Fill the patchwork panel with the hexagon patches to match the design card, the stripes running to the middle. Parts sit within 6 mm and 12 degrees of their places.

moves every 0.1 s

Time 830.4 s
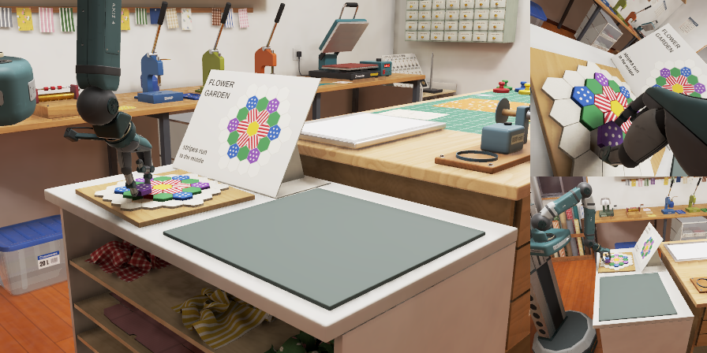C514 R429584564509599509537489592024t515519625i515572626m507544565e420447536

R501507500
R500508500
R500507500
R500505500
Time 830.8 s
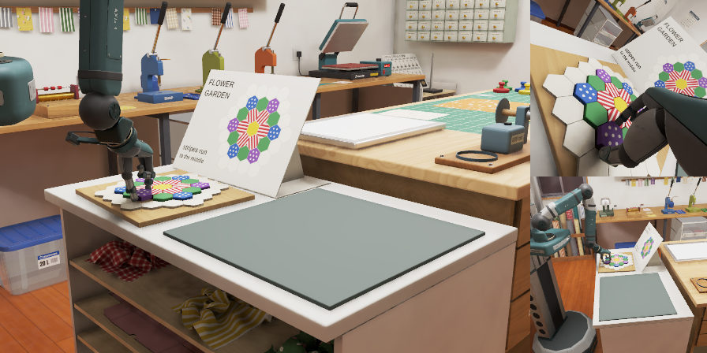C514 R429587564506600507539491591024t515519625i515572626m507544565e420450537

hold
hold
Rt501506499i500494499
Rt500502500i500498500
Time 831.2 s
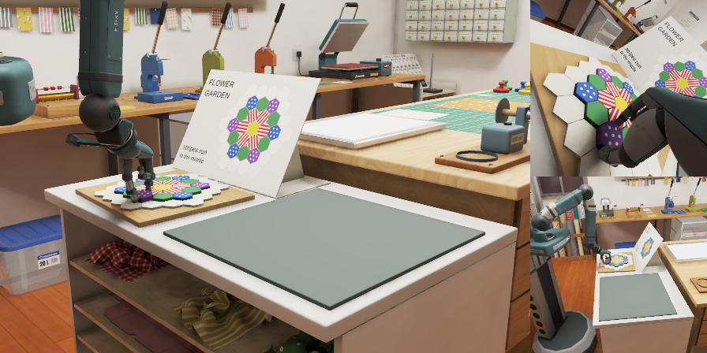C514 R429588564507599508539490591024t515519625i515572626m507544565e421450537

Rt500499500i500501500
Rt500497500i501503500
Rt500495500i500505500
Rt500494500i500508500m500499504
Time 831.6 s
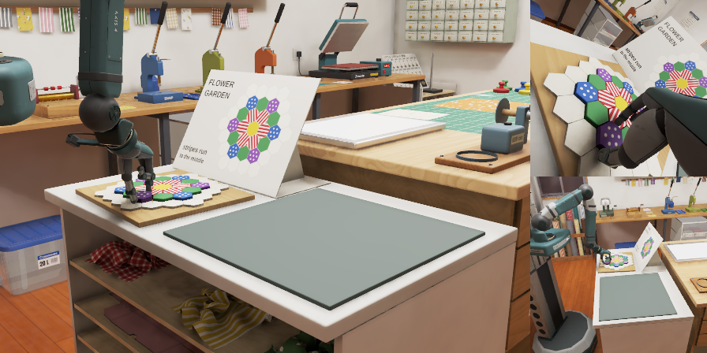C514 R429588564506599508539490591029t515515625i516575626m507544565e421450537

Rt500497500i500508500m500500506
Ri500503500m500500506
Ri500499500m500500505
Rm500500504
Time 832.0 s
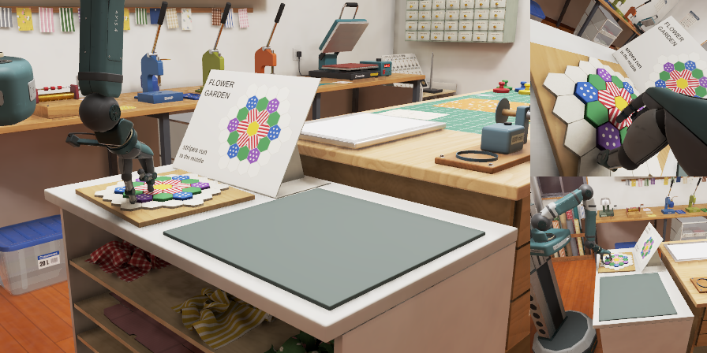C514 R429588564506600508539491591034t515513625i515581626m507544572e421450537

R500498500t500500499
R500492500
R501486500t500494500i500506500
R503483501t500491500i500509499
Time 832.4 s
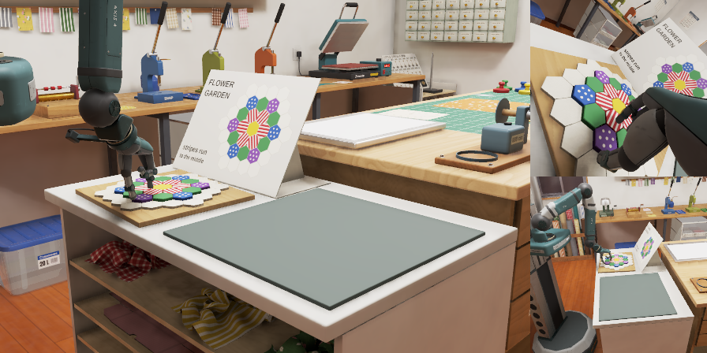C514 R430585564507599508539490591035t515512624i515581626m507544574e420447536

R506482504500501500500
R514481509499503501500t500496500i500504500
R522479513498504502500
R531473517498506502500
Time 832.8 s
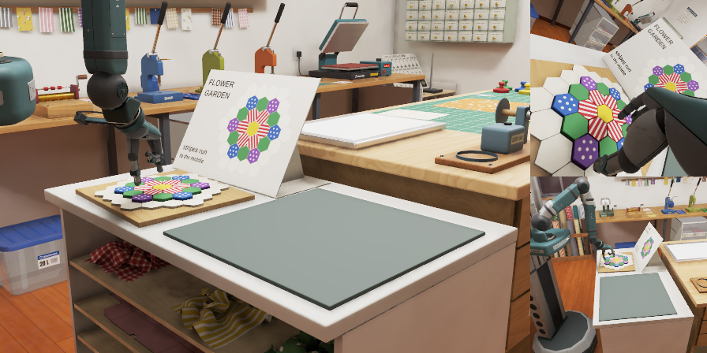C514 R435577567506600506543492590047t515504624i515589625m507544574e420439531

R537469520498507502500
R541466520497507503500
R542466518497507503500
R539470515498506502500
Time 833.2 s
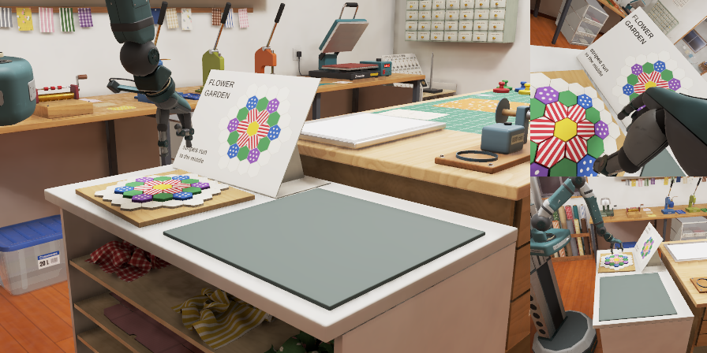C514 R451564576502600502552497585047t515504624i515589626m507544574e421429522

R533476512499505502500
R523483508499504501500
R515489504
R508495501500501500500
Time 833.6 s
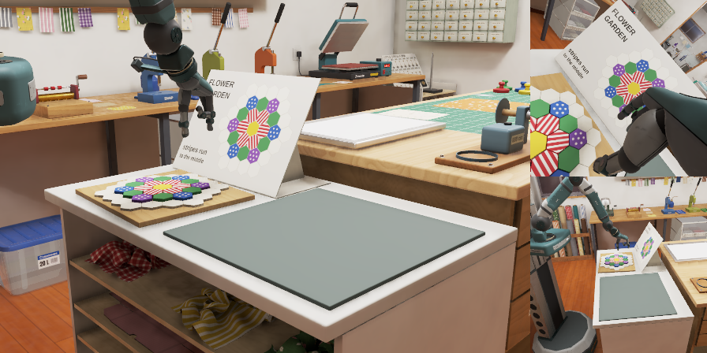C514 R461556580500600500557500582047t515504624i515589626m507544574e423427518

R503498500
hold
hold
hold
